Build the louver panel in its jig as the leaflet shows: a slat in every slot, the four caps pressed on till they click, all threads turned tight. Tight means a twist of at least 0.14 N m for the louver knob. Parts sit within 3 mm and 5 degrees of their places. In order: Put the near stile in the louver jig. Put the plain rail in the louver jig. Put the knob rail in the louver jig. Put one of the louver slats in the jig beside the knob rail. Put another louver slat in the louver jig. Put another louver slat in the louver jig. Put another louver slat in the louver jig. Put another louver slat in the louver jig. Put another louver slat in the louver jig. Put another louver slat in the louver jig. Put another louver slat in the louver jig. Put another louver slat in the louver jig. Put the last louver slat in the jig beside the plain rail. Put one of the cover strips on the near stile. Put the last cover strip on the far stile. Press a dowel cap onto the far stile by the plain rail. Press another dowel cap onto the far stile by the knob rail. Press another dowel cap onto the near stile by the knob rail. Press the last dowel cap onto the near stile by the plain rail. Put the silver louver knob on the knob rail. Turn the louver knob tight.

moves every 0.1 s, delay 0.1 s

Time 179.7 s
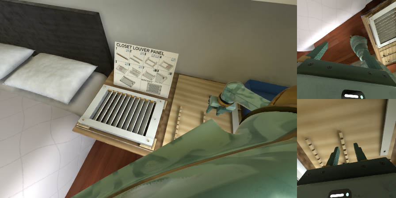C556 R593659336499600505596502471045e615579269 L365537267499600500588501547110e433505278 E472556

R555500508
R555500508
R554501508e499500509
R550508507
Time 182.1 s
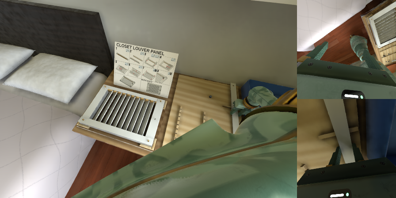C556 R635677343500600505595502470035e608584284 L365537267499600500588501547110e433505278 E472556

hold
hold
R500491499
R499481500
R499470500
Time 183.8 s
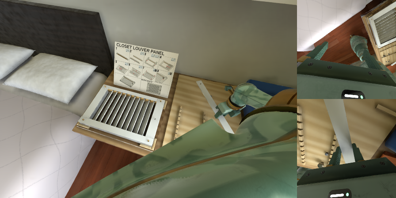C556 R593654329498600503596501527035e620572265 L365537267499600500588501547110e433505278 E472556

R447493508499484500500e491510531
R448493511500485501500e486514532
R448493513500485501500e481516533
R448493515500486500500e476520533
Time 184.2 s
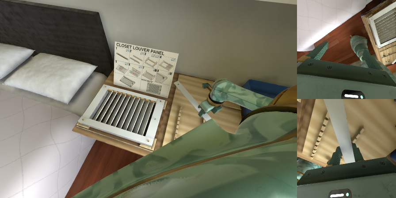C556 R570651332499600502587500549035e616575277 L365536267499600500588501547110e433504278 E472556

R449493517500487500500e470523531
R450494518499488500500e466524529
R450494520499488500500e462522528
R451494521500488500500e459520527
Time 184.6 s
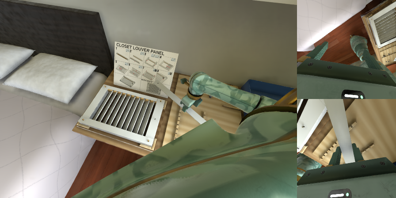C556 R548649339499600500575500566035e604585291 L365536267499600500588501547110e433505278 E472556

R451493521500489500500
R452493522500489500500
R452493523500489500500
R452494524500490500500
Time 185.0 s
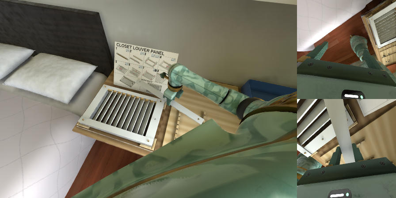C556 R527646348500600499562501578035e585592304 L365537267499600500588501547110e433505278 E472556

R453494525501491500500
R454494526501490500500
R454494526500490501500
R455494527500491501500
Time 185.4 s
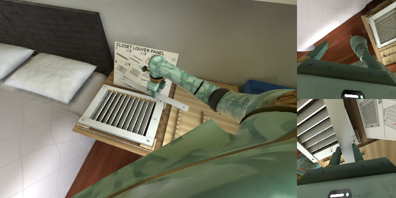C556 R506643359501600499549501587035e563592314 L365537267499600500588501547110e433505278 E472556

R455495527501491500500
R457495526501491500500
R461495524501492501500
R470496519501494501500
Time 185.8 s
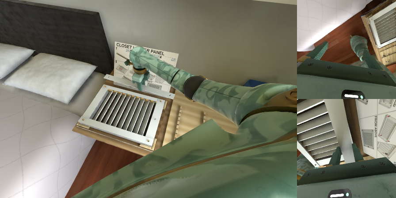C556 R486641371501600498536502593035e539584322 L365537267499600500588501547110e433505278 E472556

R480498513501496500500
R490499506
R497500502501500501500
hold
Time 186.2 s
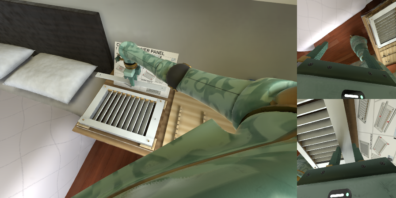C556 R477639377501600499530501595035e525575325 L365537267499600500588501547110e433505278 E472556

hold
R501500499
hold
R501503499e499505498 L500502499
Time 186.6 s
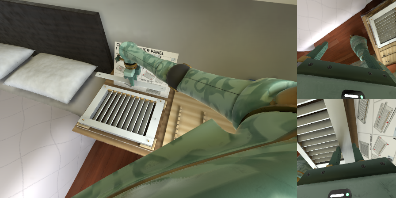C556 R476640377500600499530501595035e526575325 L365537267499600500588501547110e433505278 E472556

R501509499e497514497 L500509500e499510502
R500518500e496522496 L500518500e499519503
R500523500e495526497 L500523500e499524504
R500523500e496526497 L500522500e499523504
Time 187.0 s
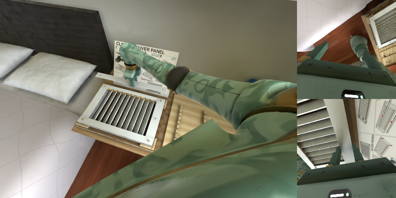C556 R477641376500600499530501595035e525577323 L365538266499600500588501547110e433506279 E472556

R500520500e498525498 L501519500e499520503
R500517500e498526498 L501517499e500518503
R501512500e499528497 L501513498e499515501
Re498519497 Le499508500
